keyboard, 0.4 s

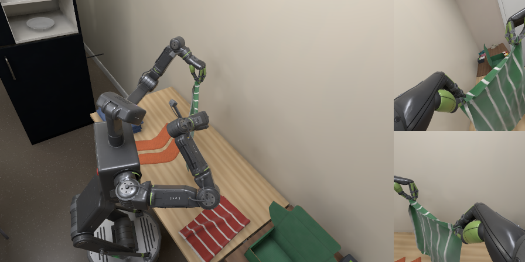R 123 856 897, 4 74 67, 90 -32 30, 0, tips 15 41 124, 22 51 126, 5 49 126, -13 47 122, -28 48 109. L 129 852 1184, 25 94 -25, -87 33 38, 0, tips 14 -40 125, 22 -50 125, 4 -49 126, -13 -47 122, -28 -49 109. Base. Camera 2217, 10 72 69, 99 -14 0

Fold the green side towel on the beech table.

-
